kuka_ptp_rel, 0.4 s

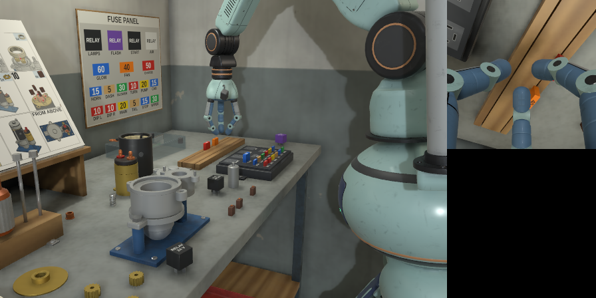R joints 24 36 98 5 39 -27, 459 -216 82, 0 0 -100, 100 -1 0, 23, tips 0 -20 146, 16 10 146, -17 10 147. Torso joints 282. Base. Camera -36 836 329, 41 -88 -26, -91 -42 0

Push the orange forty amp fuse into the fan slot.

PTP_REL {A1 2.25, A2 7.79, A3 -14.12, A4 -0.02, A5 6.09, A6 -2.64}
GRIP(23.5)
